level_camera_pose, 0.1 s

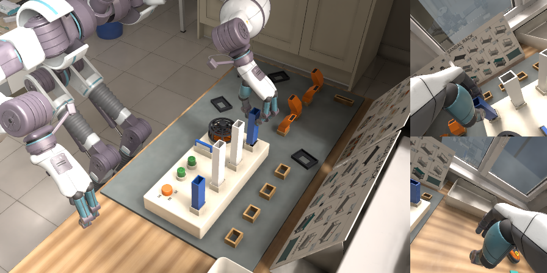R -279 842 665, -1 100 0, 67 0 -75, 45, tips 22 26 153, 30 90 155, 6 91 155. L 159 874 1038, -3 100 1, -85 -3 53, 17, tips 21 -38 153, 33 -75 154, 8 -75 154. Base. Camera 1077, 1 68 73, 100 -1 0
R430710416499600500567500425045t500500500i500500500m500500500 L540719510497600501415497553017t500500500i500500500m500500500 B500500500

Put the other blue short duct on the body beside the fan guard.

L540719510497600501415497553002t502480494i498511496m500509496
